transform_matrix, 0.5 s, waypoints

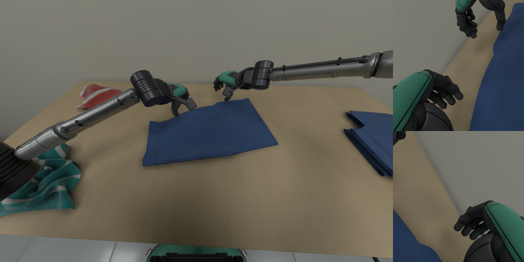R 699 -113 868, 36 3 -93, 78 54 32, 49, tips 15 15 124, 21 79 125, 4 79 125, -12 80 122, -28 81 109. L 600 63 867, 26 2 -96, -89 39 -23, 49, tips 15 -15 124, 21 -79 125, 4 -79 125, -13 -80 121, -28 -81 109. Base. Head 0 35. Camera 189 0 1196, 66 0 -75, 0 -100 0
right matrix: -0.509 0.781 0.362 0.699 0.844 0.536 0.027 -0.113 -0.173 0.319 -0.932 0.868; gripper: 0.049; thumb: 0.015 0.015 0.124; index: 0.021 0.079 0.125; middle: 0.004 0.079 0.125; ring: -0.012 0.080 0.122; little: -0.028 0.081 0.109
left matrix: -0.371 -0.891 0.262 0.600 -0.921 0.389 0.018 0.063 -0.118 -0.234 -0.965 0.867; gripper: 0.049; thumb: 0.015 -0.015 0.124; index: 0.021 -0.079 0.125; middle: 0.004 -0.079 0.125; ring: -0.013 -0.080 0.121; little: -0.028 -0.081 0.109
base: 0.000 0.000 0.000
head: 0.000 0.612

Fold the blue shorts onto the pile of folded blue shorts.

right matrix: -0.745 0.530 0.404 0.678 0.593 0.805 0.038 -0.098 -0.305 0.267 -0.914 0.867; gripper: 0.054; thumb: 0.014 0.011 0.124; index: 0.021 0.081 0.125; middle: 0.004 0.082 0.125; ring: -0.012 0.082 0.122; little: -0.028 0.084 0.109
left matrix: -0.660 -0.704 0.261 0.558 -0.728 0.686 0.009 0.013 -0.185 -0.184 -0.965 0.866; gripper: 0.054; thumb: 0.015 -0.011 0.124; index: 0.021 -0.081 0.125; middle: 0.004 -0.082 0.125; ring: -0.013 -0.082 0.121; little: -0.028 -0.084 0.109
